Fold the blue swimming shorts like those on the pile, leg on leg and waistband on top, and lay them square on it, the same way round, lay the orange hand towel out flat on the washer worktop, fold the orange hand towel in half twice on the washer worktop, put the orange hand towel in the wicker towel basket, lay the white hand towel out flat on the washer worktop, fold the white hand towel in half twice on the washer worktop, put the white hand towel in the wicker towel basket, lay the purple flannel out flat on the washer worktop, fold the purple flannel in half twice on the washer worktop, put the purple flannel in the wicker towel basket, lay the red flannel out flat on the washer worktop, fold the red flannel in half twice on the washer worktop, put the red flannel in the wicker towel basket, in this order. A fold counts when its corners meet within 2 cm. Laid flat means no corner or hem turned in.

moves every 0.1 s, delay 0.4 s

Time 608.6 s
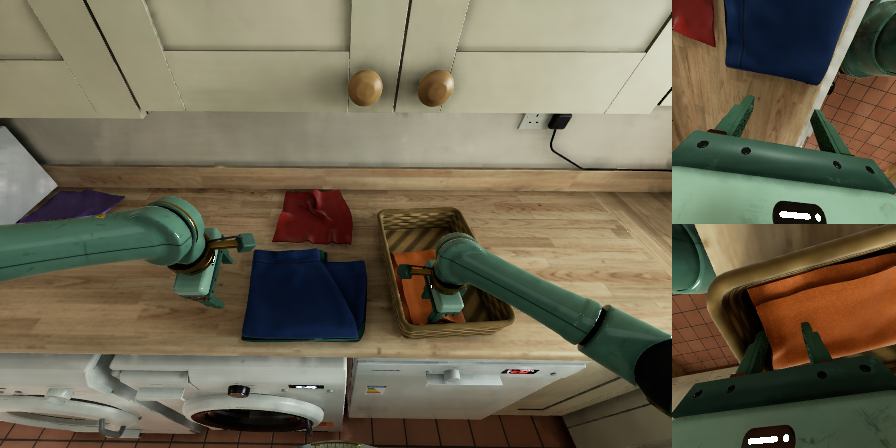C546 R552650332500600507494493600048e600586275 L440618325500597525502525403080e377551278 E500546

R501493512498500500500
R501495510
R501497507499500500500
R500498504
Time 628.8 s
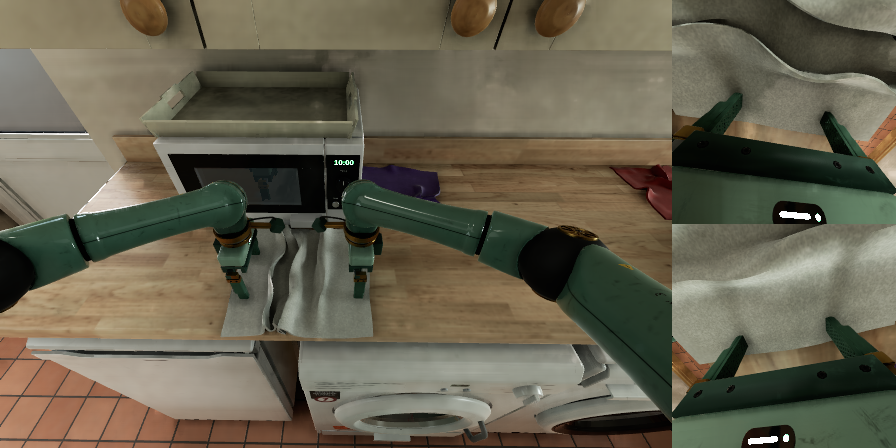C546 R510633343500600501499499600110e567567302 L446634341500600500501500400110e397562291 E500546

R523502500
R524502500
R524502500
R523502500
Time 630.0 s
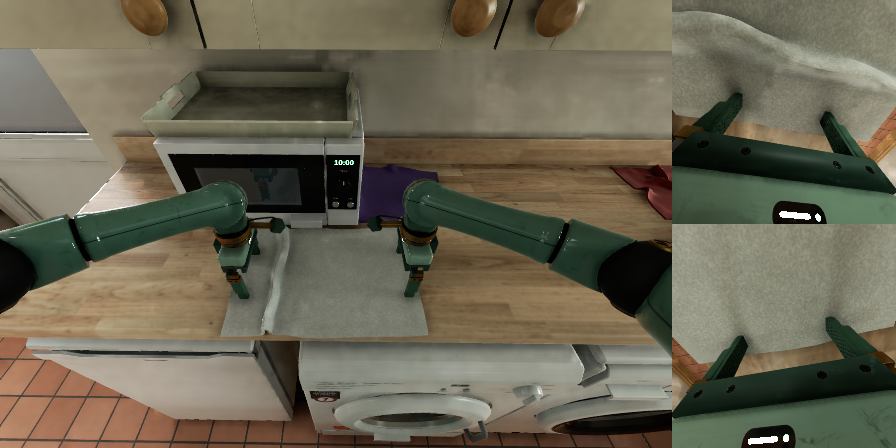C546 R538633344500600501499499600110e590566295 L446634341500600500501500400110e397562291 E500546

R503502500
R508501500
R514502499
R517502499
R518501499
R516502500
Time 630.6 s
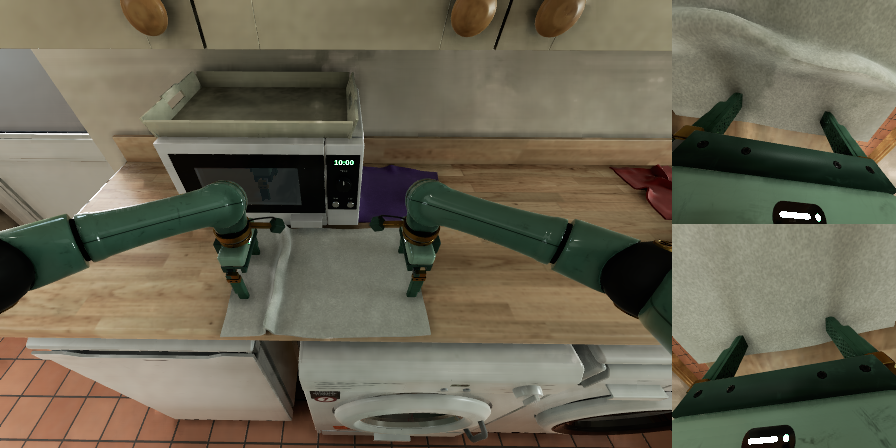C546 R538633344500600501499499600110e591566295 L446634341500600500501500400110e397562291 E500546

R514502500 L501502500
R514502500 L504502500
R516502499 L508501500
R520502500 L514501500
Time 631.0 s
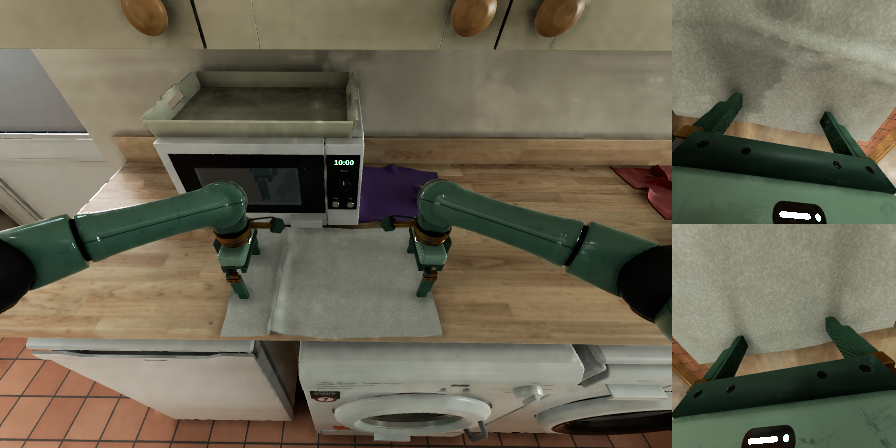C546 R545633344500600501499499600110e595566293 L446634341500600500501500400110e397562291 E500546

R523502500 L519502500
R526502500 L522501500
R526502500 L523501500
R527501501 L524502501
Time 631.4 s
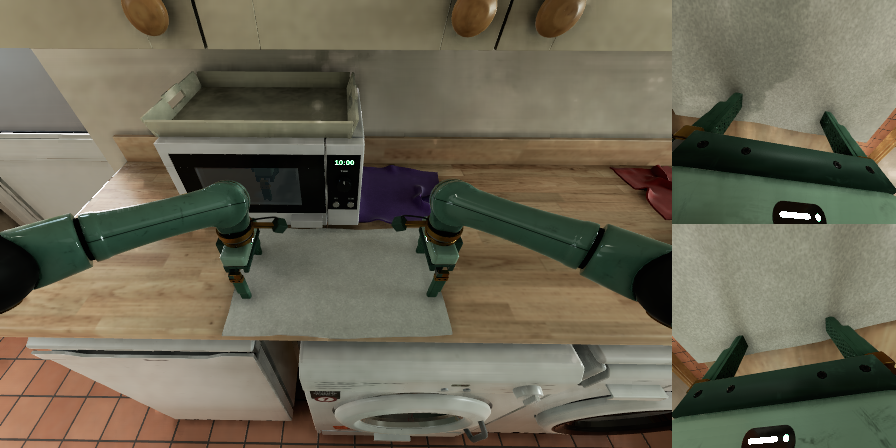C546 R551633344500600501499499600110e599565291 L448634341500600500501500400110e399562292 E500546

R527502500 L524501501
R526502500 L524501501
R526502500 L524501500
R526502500 L523501500
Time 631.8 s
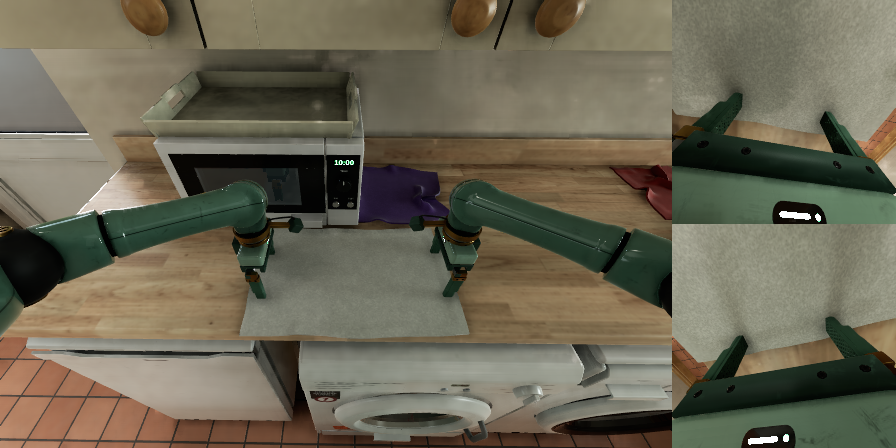C546 R559633344500600501499499600110e602565288 L456634342500600500501500400110e404563295 E500546

R526502500 L523501501
R525502500 L522501501
R523502500 L520501500
R519502500 L515501500
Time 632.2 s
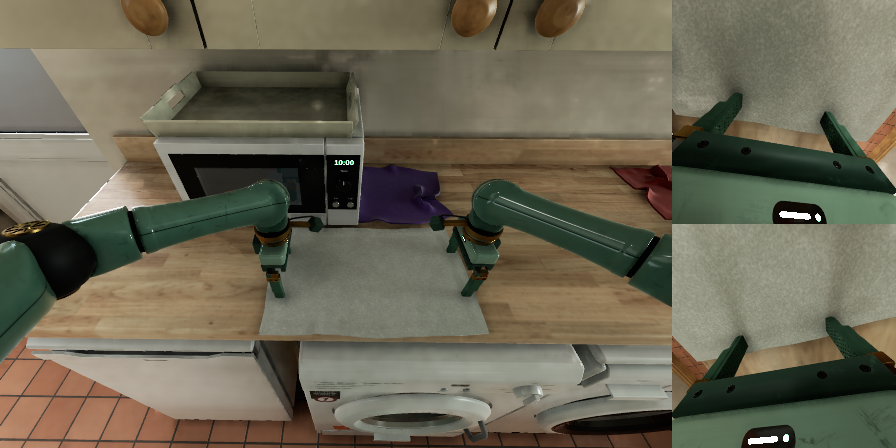C546 R571633345500600501499499600110e608564284 L467634342500600500501500400110e413563298 E500546

R514501500 L511501500
R509502500
R506502500 L502502500
hold
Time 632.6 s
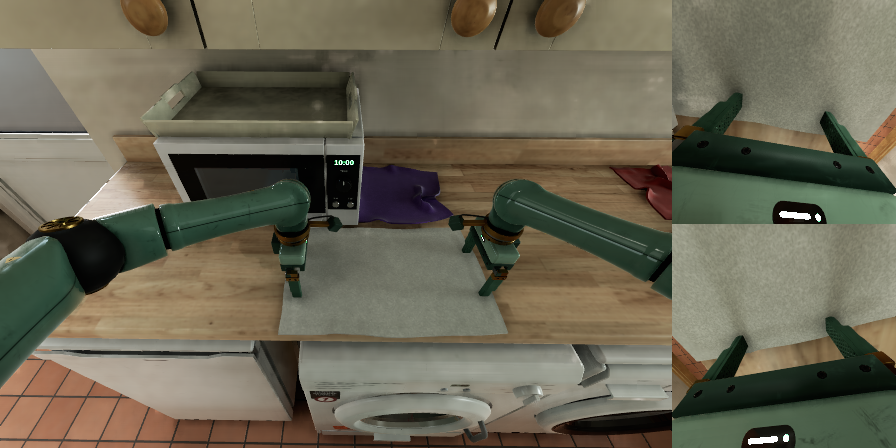C546 R580633345500600501499499600110e611563282 L476634343500600500501500400110e420564300 E500546

L500501500
hold
hold
R502491500 L500490500
